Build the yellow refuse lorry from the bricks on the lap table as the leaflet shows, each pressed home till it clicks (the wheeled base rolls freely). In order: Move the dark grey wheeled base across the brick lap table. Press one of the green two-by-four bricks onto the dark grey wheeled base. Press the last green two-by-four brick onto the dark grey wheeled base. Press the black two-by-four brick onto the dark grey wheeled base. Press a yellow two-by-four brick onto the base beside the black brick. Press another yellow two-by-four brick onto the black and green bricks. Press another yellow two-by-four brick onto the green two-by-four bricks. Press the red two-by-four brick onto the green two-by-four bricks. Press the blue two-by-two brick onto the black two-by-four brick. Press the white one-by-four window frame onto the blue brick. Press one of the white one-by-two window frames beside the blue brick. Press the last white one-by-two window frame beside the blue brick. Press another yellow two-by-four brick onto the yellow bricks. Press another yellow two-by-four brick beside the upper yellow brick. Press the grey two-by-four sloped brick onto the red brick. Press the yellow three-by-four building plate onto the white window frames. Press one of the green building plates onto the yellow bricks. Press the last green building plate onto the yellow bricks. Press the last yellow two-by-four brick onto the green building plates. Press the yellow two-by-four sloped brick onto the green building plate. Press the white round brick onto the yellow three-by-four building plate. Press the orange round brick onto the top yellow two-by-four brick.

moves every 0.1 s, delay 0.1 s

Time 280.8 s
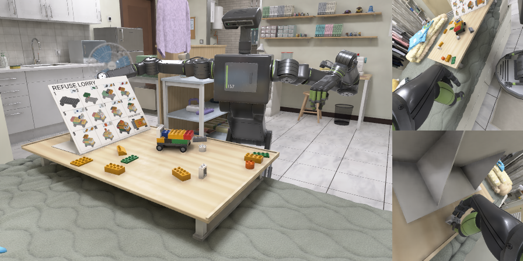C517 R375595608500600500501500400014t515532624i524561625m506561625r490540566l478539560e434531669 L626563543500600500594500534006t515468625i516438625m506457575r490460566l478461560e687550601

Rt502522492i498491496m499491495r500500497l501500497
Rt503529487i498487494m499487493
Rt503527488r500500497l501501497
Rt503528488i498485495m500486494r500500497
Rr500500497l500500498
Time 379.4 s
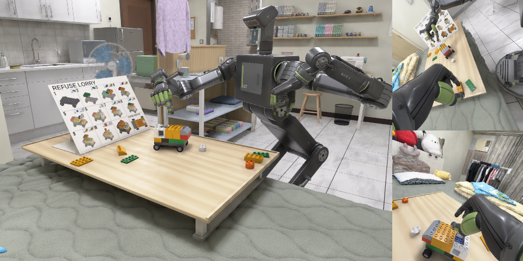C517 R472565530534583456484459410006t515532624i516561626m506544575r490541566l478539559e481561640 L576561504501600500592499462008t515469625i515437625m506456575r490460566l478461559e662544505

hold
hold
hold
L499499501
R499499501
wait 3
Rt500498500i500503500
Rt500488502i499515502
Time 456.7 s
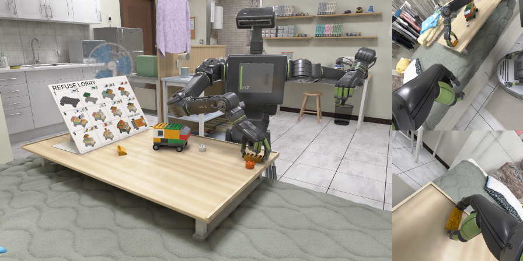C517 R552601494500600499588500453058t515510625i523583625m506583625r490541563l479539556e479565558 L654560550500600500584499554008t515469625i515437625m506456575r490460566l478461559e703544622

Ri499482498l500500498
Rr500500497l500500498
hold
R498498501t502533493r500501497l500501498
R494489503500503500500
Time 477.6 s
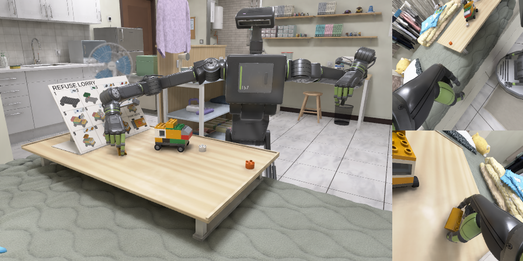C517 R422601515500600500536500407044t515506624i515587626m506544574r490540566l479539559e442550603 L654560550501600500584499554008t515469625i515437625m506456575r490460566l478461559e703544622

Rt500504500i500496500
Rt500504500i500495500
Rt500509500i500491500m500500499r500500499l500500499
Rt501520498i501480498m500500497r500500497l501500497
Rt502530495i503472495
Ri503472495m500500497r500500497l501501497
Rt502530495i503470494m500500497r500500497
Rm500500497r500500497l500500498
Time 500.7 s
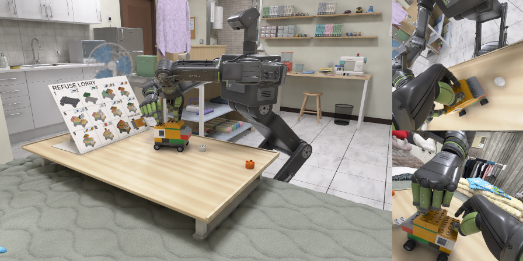C517 R460576529532583454479459411005t515533624i515561626m506544574r490540566l479539560e465563644 L479571529498600498476498403007t514469624i515438625m506456575r490460566l478461559e543524503

Lt500499500i498488502
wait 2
Rt500480502 L500514498i498488502
L500508499499500500500t500501500
R501504502501500500500t499480502 L499504500500500500500i498488502
R502499502500500500500 L499500502500500500500
R503495503 L500496503t500502500i498489502
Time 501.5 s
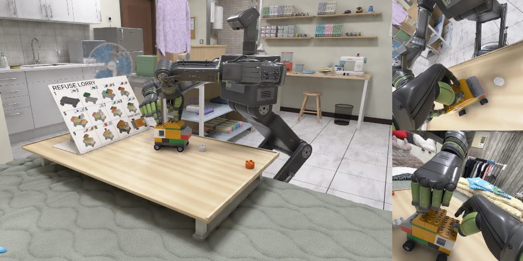C517 R459576529532583455479460411006t516531624i515561626m506544574r490540566l479539560e465563644 L479571528499600499476499403007t515468624i515436626m506456575r490460566l478461559e543524503

R503491504500500500500 L501491503
R502484503t499488501 L506484501499497501500t500505501i499494501
R502475503500499501500t499494500 L512479500500494500500t500505501i500503499
R506466503502496502500t500504500 L521479498500489500500t500501500i501509498
R509464504505493504500t501507499i500507500 L530483496500485500500i501509498
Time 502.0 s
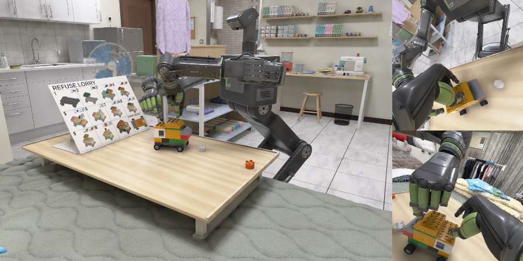C517 R460569530532583455479459411023t514515626i515561626m506544574r490540566l479539560e464560644 L481565529499600499480498402013t515470624i514428627m506456575r490460566l478461559e547521501

R512473504507490505500t501498499i500517500 L534488495500483500500t500499500e545494483
R514485506508488507500 L535493496501482500500
R514494507508487508500t500495499 L534496497501482500500i500501500
R514497506508487508500t500499499 L533496496501483500500
R513498506508487508500e502482488 L533495496500483500500
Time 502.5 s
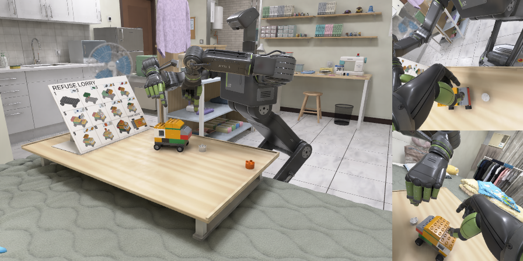C517 R466558532529591472501470405031t515515625i515578626m506544574r490540566l479539560e462548638 L499560526499600499512499401009t515470624i515437625m506456575r490460566l478461559e571520492

R514498507507487509500 L534496496500482500500
R514498507506487509500 L534496496501482500500
R515498507506487509500 L534496497501483499500
R515499507505487510500 L534495496500483499500
R514502507505488510500 L534495496500483500500
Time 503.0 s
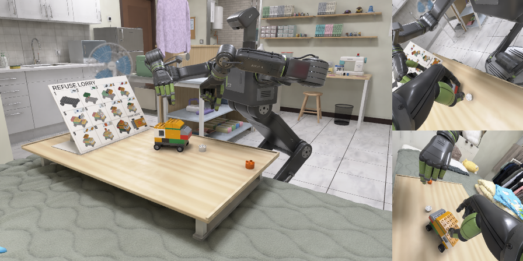C517 R473558536518598490529486405031t515516624i515578626m506544574r490540566l479539560e463540633 L518558522500600499544499410009t515470624i515437626m506456575r490460566l478461559e598524491

R514506507504488510500 L534495496500483500500
R513509506503489509500 L534495496500483500500
R509512505502493506500 L533496496501482500500
R505513504501496503500 L533496497501482500500
R502509502500498502500 L534496497500483499500
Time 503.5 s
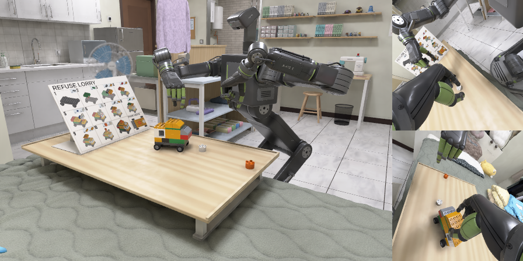C517 R480562539502600499548498412031t515516624i515578626m506544574r490540566l479539560e464538630 L536556519499600500572500430009t515470624i515437626m506456575r490460566l478461559e622531498

R501503501 L534497496500483499500e532521524
L532502496500484500500e530524526
L529507497500486500500
L521512498500490499500
L512513499500493499500
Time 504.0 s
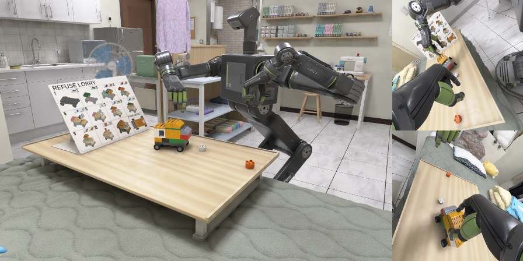C517 R480565539500600500550500413031t515516624i515578626m506544574r490540566l479539560e465540630 L554557516499600500590501456009t515470624i515437626m506456575r490460566l478461559e640543512

L505508501
hold
hold
hold
hold
L500499501 B500500501
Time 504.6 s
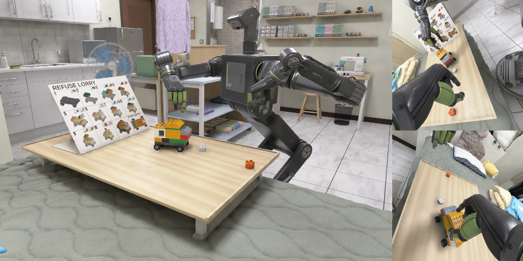C517 R480565539500600500550499413031t515516624i515578626m506544574r490540566l479539560e465540630 L557561516500600500592500462009t515470624i515437626m506456575r490460566l478461559e644545517

B499500511
B498501528
B497501544
B496502555
B496502557
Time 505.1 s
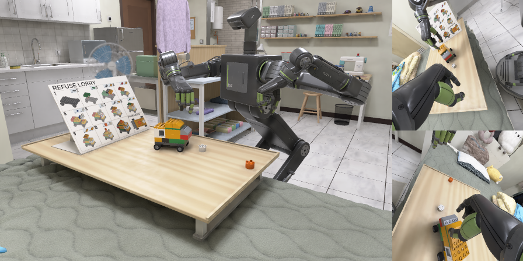C517 R490565531501600500558499419031t515516624i515578626m506544574r490540566l479539560e465540622 L569561515500600500596500471009t515470624i515437626m506456575r490460566l478461559e653545523

B497501551
R499499502 B498501538
L498499501500500500500 B499500520
hold
hold
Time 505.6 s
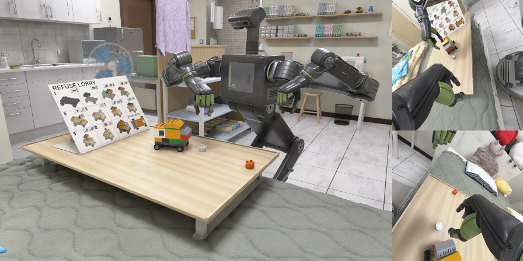C517 R505565521500600500569500428031t515516624i515578626m506544574r490540566l479539560e468540605 L586561517500600500599500485009t515470624i515437626m506456575r490460566l478461559e669545538

L499499501
hold
hold
hold
hold
R499508501
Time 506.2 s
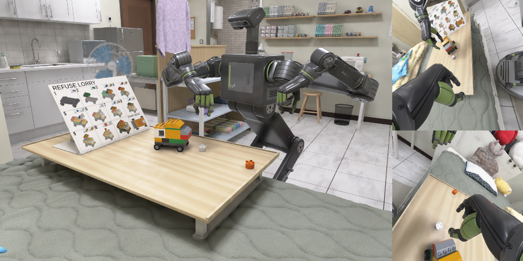C517 R505565521500600500569499428031t515516624i515578626m506544574r490540566l479539560e468540606 L585561517500600500599500484009t515470624i515437626m506456575r490460566l478461559e669545538

R498516501
R498517501
R499514501
R499508501
hold
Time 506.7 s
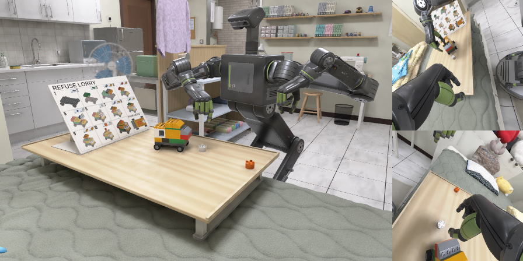C517 R504572521500600500569499428031t515516624i515578626m506544574r490540566l479539560e468544607 L585561517500600500599500484009t515470624i515437626m506456575r490460566l478461559e669545538

hold
R500499502
hold
R500499501
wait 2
R500507499501498501500
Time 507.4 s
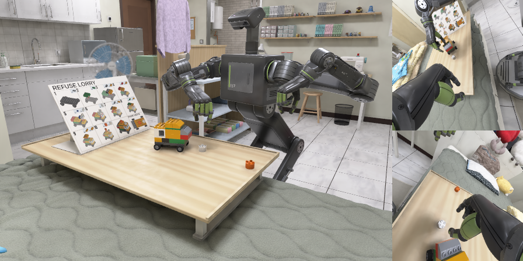C517 R504572521500600500569499428031t515516624i515578626m506544574r490540566l479539560e468544607 L585561517500600500599500484009t515470624i515437626m506456575r490460566l478461559e669545538

R501517497501497501500
R501526498500498500500
R500531499
R499538501
R500542501
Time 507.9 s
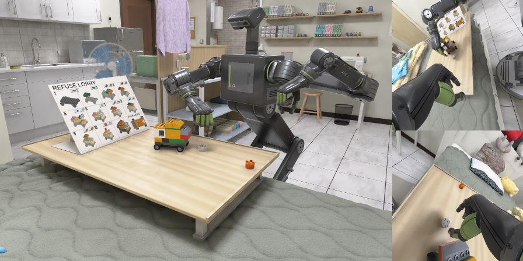C517 R504585520500600500571500430031t515516624i515578626m506544574r490540566l479539560e470550606 L585561516500600500599500484009t515470624i515437626m506456575r490460566l478461559e669545538

R499537501e503515503
R500526501e503511502
R500512501e502506501
hold
R499499501
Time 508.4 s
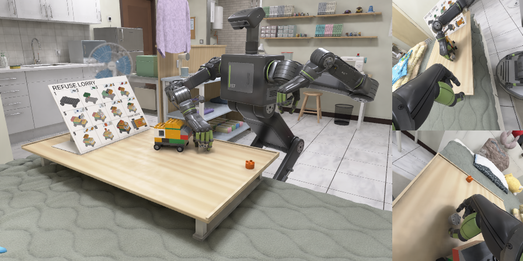C517 R504600520500600500571500430031t515516624i515578626m506544574r490540566l479539560e471558608 L585561517500600500599500484009t515470624i515437626m506456575r490460566l478461559e669545538

Rt500505500i500495500
R500499501
Rt500505500i500495500
Rt500504500i500494500
Rt500504500i500494500
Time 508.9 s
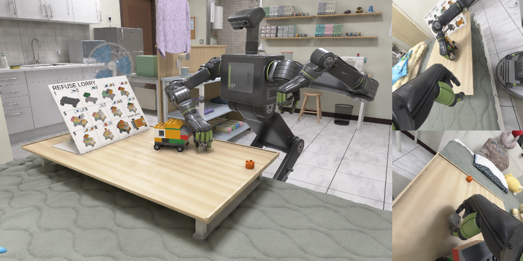C517 R504600520500600500571500430023t515521624i516573626m506544574r490540566l479539560e471558608 L585561517500600500599500484009t515470624i515437626m506456575r490460566l478461559e669545538

Rt500504500i500494500
Rt500504500i500494500
Rt499500500i500498500
Rt500508498i500491497m500500499r500500499l500500499
Rt501516496i502484495m500500497r500500497l501500497
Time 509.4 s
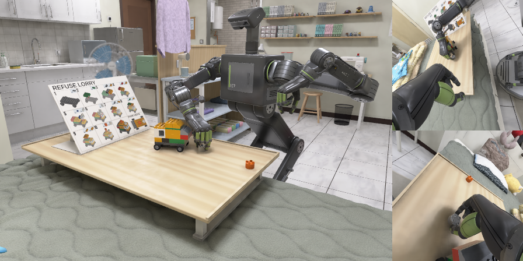C517 R504600520500600500571500430018t515523625i515567626m506544574r490540566l479539560e471558608 L585561517500600500599500484009t515470624i515437626m506456575r490460566l478461559e669545538

Rt502522494i503479493
Rm500500497r500500497l501501497
Rt502522494i503479493m500500497r500500497l501500497
Rm500500497r500500497l500500498
Rm500500497r500500497l500500498
R500497501
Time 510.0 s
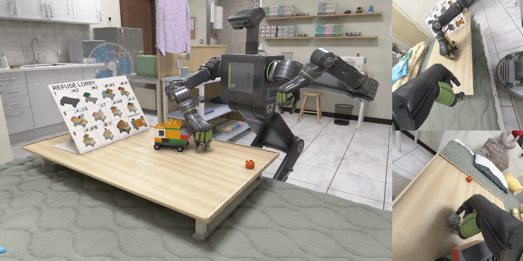C517 R504600520500600500571500430015t515525624i515565625m506544569r490540561l479539555e471558608 L585561517500600500599500484009t515470624i515437626m506456575r490460566l478461559e669545538

R500488501m500500497r500501497l500501498
R499477501
R500467501m500500497l500501498
R500460501m500500497r499501498
R500459501
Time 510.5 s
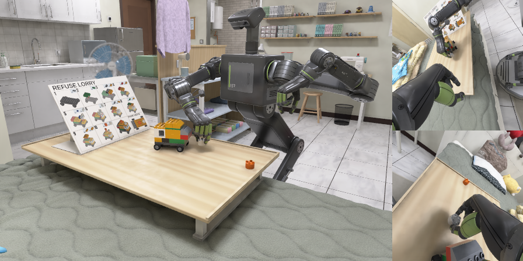C517 R504591520500600500571500430015t515525624i515565625m507544565r490541558l479540552e470554607 L585561517500600500599500484009t515470624i515437626m506456575r490460566l478461559e669545538

R499461501
R496466502500503500500m500501499r500502499l500501499
R491469504500507500500
R483471506501511500500e490481508
R476471508501515500500
